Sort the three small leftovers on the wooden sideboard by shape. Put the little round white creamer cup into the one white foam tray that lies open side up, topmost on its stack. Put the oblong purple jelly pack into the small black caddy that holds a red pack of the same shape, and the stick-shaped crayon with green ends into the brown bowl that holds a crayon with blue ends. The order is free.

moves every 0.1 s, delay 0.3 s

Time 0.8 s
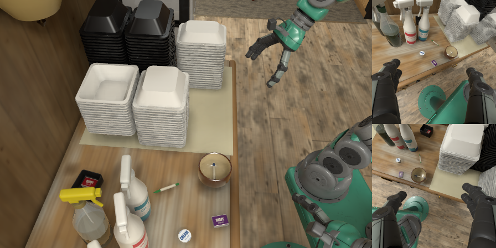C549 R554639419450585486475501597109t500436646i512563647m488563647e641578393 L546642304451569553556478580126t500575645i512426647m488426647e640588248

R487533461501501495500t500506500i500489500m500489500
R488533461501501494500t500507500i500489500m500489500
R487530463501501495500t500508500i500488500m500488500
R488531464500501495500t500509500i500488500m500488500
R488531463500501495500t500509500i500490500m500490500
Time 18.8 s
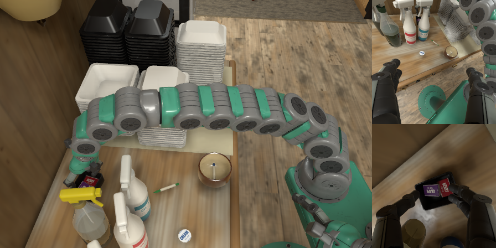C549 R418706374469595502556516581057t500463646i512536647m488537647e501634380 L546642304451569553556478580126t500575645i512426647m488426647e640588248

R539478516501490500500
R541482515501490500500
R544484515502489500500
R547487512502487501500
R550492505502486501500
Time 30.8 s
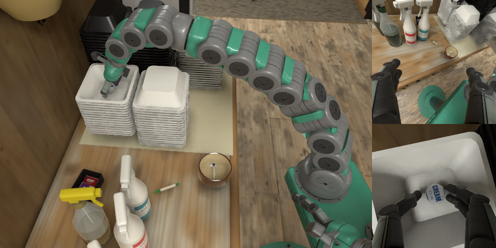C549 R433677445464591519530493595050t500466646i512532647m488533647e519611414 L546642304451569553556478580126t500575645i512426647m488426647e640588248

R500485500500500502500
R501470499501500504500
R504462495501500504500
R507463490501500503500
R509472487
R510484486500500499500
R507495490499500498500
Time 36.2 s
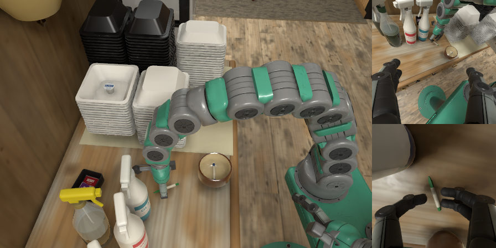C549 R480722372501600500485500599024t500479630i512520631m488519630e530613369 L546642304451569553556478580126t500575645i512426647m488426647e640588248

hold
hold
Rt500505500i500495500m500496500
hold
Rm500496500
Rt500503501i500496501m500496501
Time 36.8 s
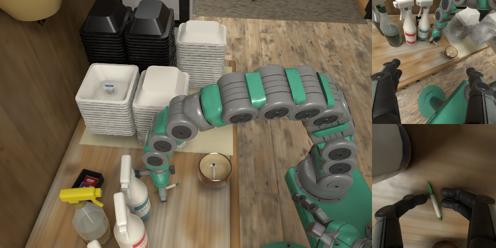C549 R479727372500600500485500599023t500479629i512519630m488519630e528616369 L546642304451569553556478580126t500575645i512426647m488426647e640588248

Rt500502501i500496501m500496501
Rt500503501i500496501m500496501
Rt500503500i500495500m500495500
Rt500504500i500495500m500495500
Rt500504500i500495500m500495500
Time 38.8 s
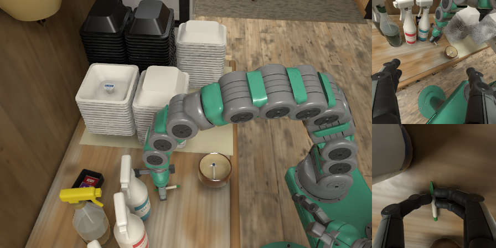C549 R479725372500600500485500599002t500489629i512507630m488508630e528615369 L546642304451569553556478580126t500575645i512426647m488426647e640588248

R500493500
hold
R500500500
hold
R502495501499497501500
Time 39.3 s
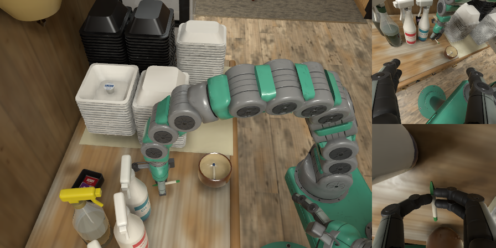C549 R479717372500600500485500599002t500489629i512507630m488508630e531611369 L546642304451569553556478580126t500575645i512426647m488426647e640588248

R506487502497494502500
R511480504496490503500
R515476506495487504500
R517476507494486504500
R519478507493485505500
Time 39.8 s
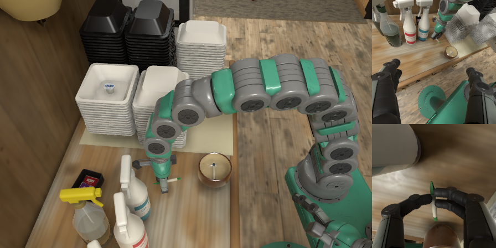C549 R481714372498600497478503598002t500489629i512507630m488508630e533609371 L546642304451569553556478580126t500575645i512426647m488426647e640588248

R521480507494485505500
R522483507494485506500
R523485508494485506500
R526488508494485506500
R527492508495485507500
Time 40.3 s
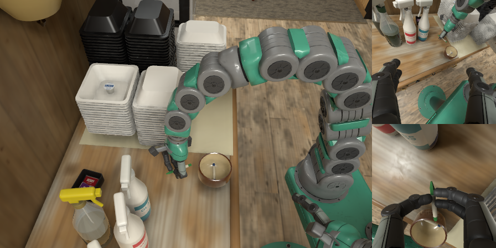C549 R491702376491598484452509587002t500489629i512507630m488508630e548598384 L546642304451569553556478580126t500575645i512426647m488426647e640588248

R527493508495486508500
R530496508495486507500
R531498507496486508500
R530500507496487508500
R526502507496488507500
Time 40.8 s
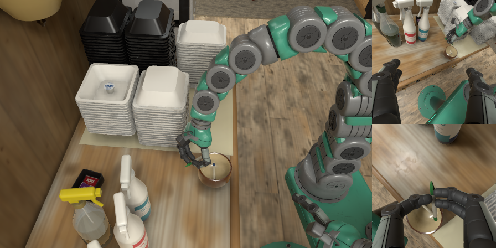C549 R506697379483594471429509570002t500489629i512507630m488508630e567593402 L546642304451569554556478580126t500575645i512426647m488426647e640588248

R523502506497490506500
R519502504498492505500
R512502503499495503500
R506501501
hold
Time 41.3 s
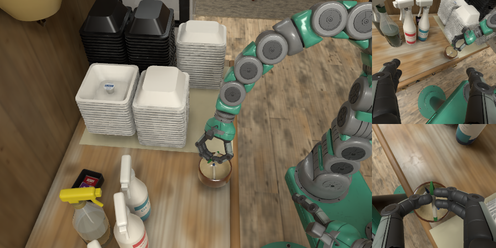C549 R520697382477589461415501552002t500489629i512507630m488508630e585597418 L546642304451569553556478580126t500575645i512426647m488426647e640588248

R500500500
hold
R499505499
R497514496
R497521495
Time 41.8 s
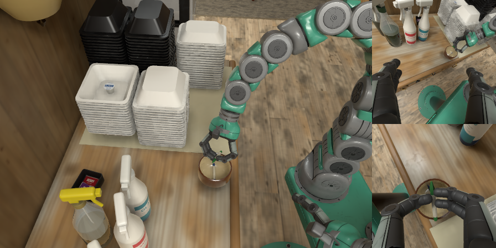C549 R522697382476588460413500550002t500489629i512507630m488508630e589598420 L546642304451569553556478580126t500575645i512426647m488426647e640588248

R499523497
R500521499
R499517501
R500514501
R501511500500500500500
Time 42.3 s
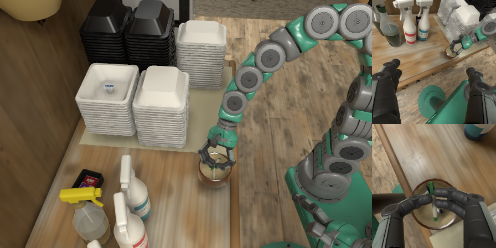C549 R522706380477588459413500550002t500489629i512507630m488508630e584602421 L546642304451569553556478580126t500575645i512426647m488426647e640588248

R501507499
R500503499
R500501500
hold
hold
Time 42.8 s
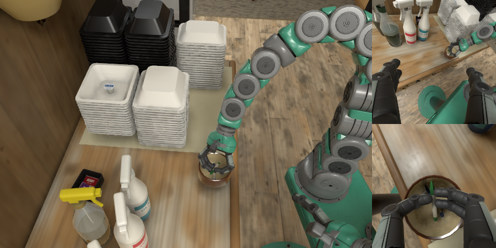C549 R521712381477588459413500550002t500489629i512507630m488508630e580605423 L546642304451569553556478580126t500575645i512426647m488426647e640588248

Rt500501500i500499500m500499500
Rt500499500i500499500m500499500
Ri500501500m500501500
Rt500498500i500502500m500502500
Rt500497500i500503500m500503500
Rt500496500i500507500m500505500
Rt500497500m500505500
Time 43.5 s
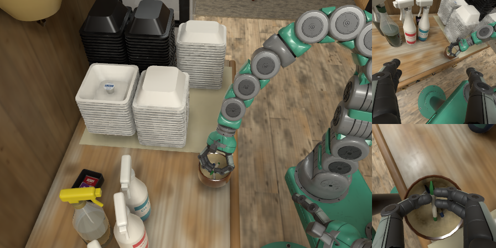C549 R521712381477588459413500550003t500488629i512507630m488508630e580606423 L546642304451569553556478580126t500575645i512426647m488426647e640588248

hold
hold
hold
hold
hold
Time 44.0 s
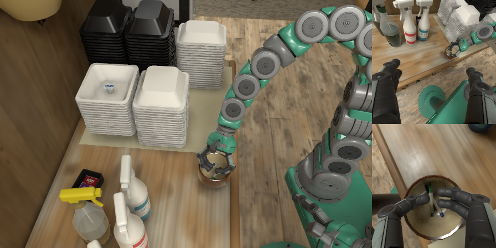C549 R521712381477588459413500550013t500484629i512514630m488514630e580606423 L546642304451569553556478580126t500575645i512426647m488426647e640588248

R500483500501500501500t500495500i500506500m500506500
R501466500502501501500t500489502i500511501m500511501
R504455499504501502500t500484501i500516501m500516501
R506452499506501503500t500483506i500518507m500518507
R507454500508502504500t500484511i500519514m500519514
R508460500509502504500t500483514i500516513m500516513
R508469499508501503500
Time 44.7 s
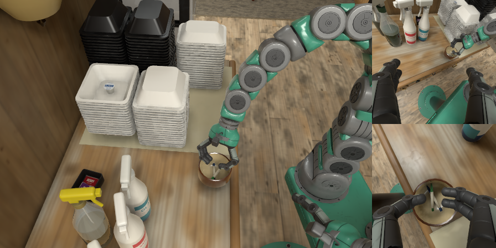C549 R522700381475589463414497551032t500475630i512523631m488523631e588598417 L546642304451569553556478580126t500575645i512426647m488426647e640588248

R507477499506501503500t500493505i500507504m500507504
R504488500503501502500
hold
Rt500499500
hold
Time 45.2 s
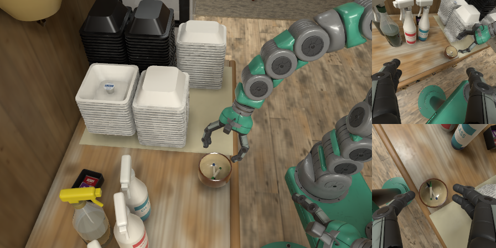C549 R526681381468592477416483552076t500453645i512545645m488545645e604586401 L546642304451569553556478580126t500575645i512426647m488426647e640588248

hold
hold
hold
hold
hold
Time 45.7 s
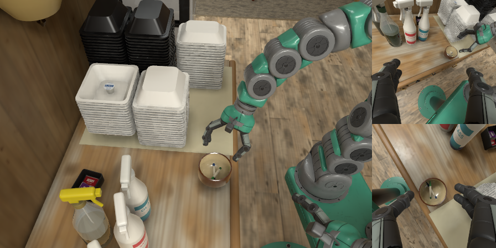C549 R526680381467592478416482552080t500451646i512548647m488548646e605586401 L546642304451569553556478580126t500575645i512426647m488426647e640588248

hold
hold
hold
hold
hold
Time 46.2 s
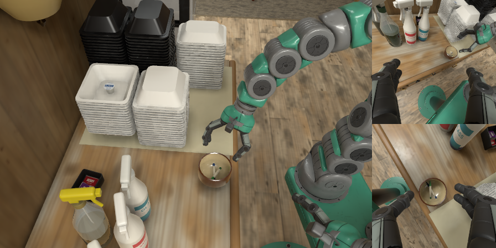C549 R526680381467592478416482552080t500451646i512548647m488548646e605586401 L546642304451569553556478580126t500575645i512426647m488426647e640588248

done
